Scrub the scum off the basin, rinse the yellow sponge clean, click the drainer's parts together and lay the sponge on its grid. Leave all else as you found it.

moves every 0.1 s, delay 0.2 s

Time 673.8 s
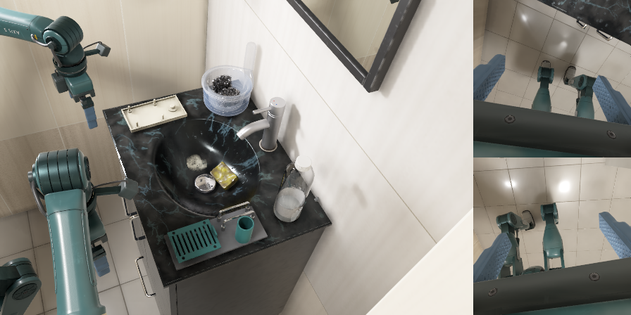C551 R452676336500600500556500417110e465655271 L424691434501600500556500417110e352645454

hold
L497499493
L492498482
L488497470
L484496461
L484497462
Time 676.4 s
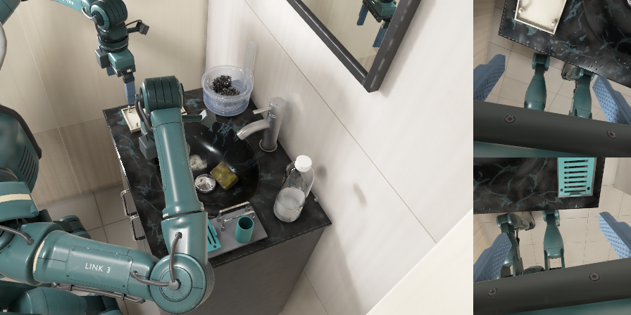C551 R481676378500600500556500417110e495655313 L443689456500600500557500418110e380643495

hold
hold
hold
R500501502500500500482
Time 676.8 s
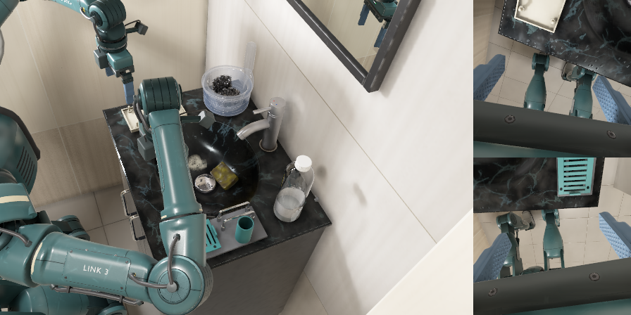C551 R481676378500600500556500417110e494655312 L443689455501600500557500418110e379643495

R504509510501500498500e500497503
R507518520501500496500e500491505
R510526529501499495500e500487511
R513531536502499493500e501491518
R515534539503499492500e503503524
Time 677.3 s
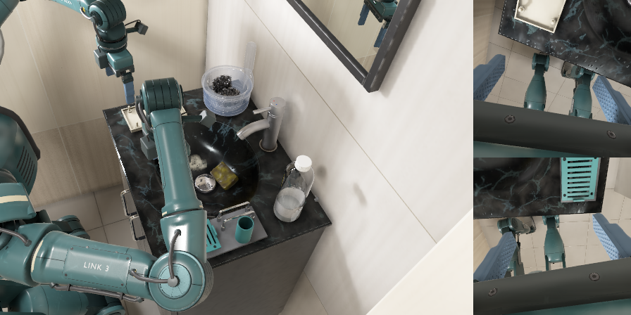C551 R483680382503600501556499417092e495654314 L443689455501600500557500418110e379642495

R515534540503499492500e503509529
R514535540503499493500
R513535540503499493500
R513535540503499492500
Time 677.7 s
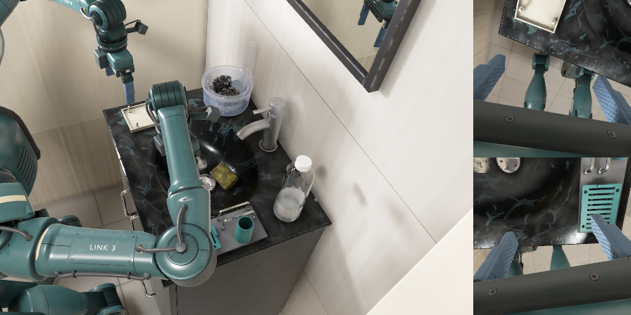C551 R490694398514599503557495418092e496653324 L443689455501600500557500418110e379643495

R514534540503499492500
R514534540503499493500
R514534539503499493500
R514536538503499493500
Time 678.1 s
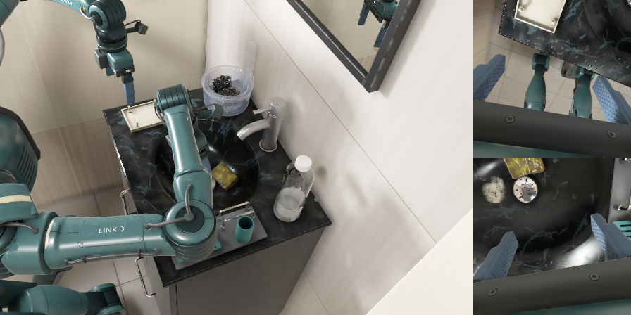C551 R497709415525597506557490418092e496659338 L443689455501600500557500418110e379643495

R515538535503499493500
R516542526502499495500
R516544517
R514538510501500499500
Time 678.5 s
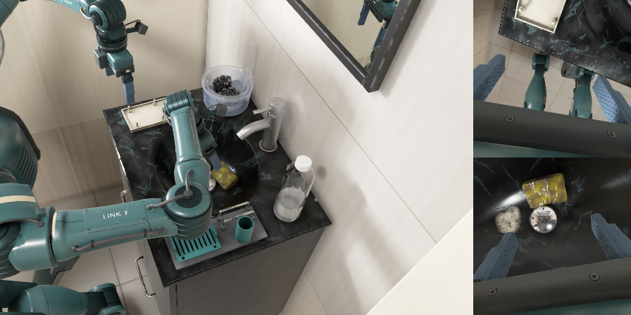C551 R504725430534594509557487419092e494666352 L443689455501600500557500418110e379643495

R511528505
R506515502
R502506500
hold
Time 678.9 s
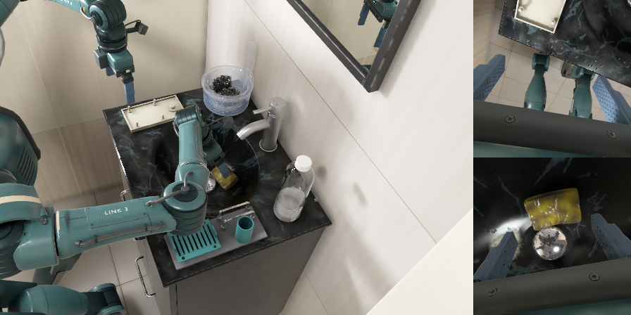C551 R511740435536593509557486419092e491675357 L443689455501600500557500418110e379643495

hold
hold
R505510501500499499500
R509520502499498498500
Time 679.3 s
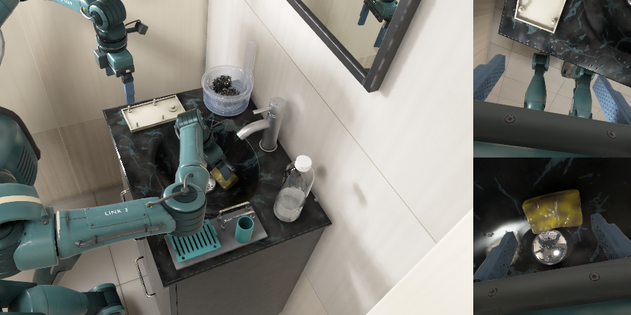C551 R511742435536593510557486419092e491675357 L443689455501600500557500418110e379643495

R510524502
R509522503499499499500
R508520502
R507517502
